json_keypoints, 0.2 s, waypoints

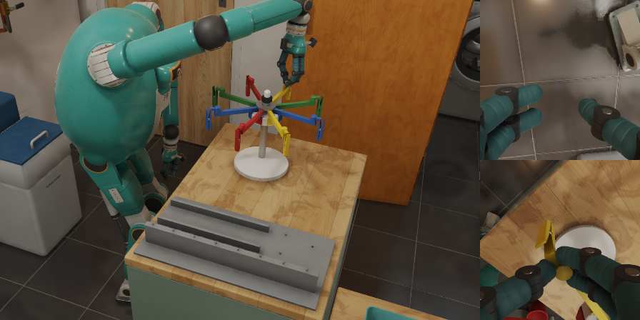R 556 -122 1133, -5 -14 -99, 61 -79 8, 2, tips 0 -10 143, 12 4 144, -12 12 146. L 68 331 372, -7 -6 -100, -36 -93 8, 30, tips 0 24 146, 12 -23 147, -12 -23 147. Base. Camera 483 -1542 1829, -4 81 -58, 100 8 5
{"right": {"points": [561.6, -106.2, 1251.3, 549.6, -114.0, 1131.6, 562.7, -130.9, 1133.4], "thumb": [0.0, -10.4, 143.3], "index": [11.5, 4.2, 144.4], "middle": [-11.5, 12.2, 146.0]}, "left": {"points": [76.3, 339.0, 491.8, 58.7, 308.4, 374.4, 76.6, 354.5, 370.2], "thumb": [0.0, 24.0, 145.8], "index": [11.5, -22.7, 146.7], "middle": [-11.5, -22.7, 146.7]}, "base": [0.0, 0.0, 0.000]}

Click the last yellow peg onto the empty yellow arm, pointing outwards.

{"right": {"points": [560.1, -113.0, 1251.0, 550.7, -114.5, 1130.9, 561.6, -131.3, 1132.0], "thumb": [0.0, 16.8, 126.8], "index": [11.5, -14.9, 133.7], "middle": [-11.5, -12.0, 133.9]}, "left": {"points": [76.2, 338.8, 491.6, 58.3, 307.9, 374.3, 76.5, 354.8, 370.0], "index": [11.5, -22.6, 147.0], "middle": [-11.5, -22.6, 147.0]}, "base": [0.0, -0.2, 0.000]}
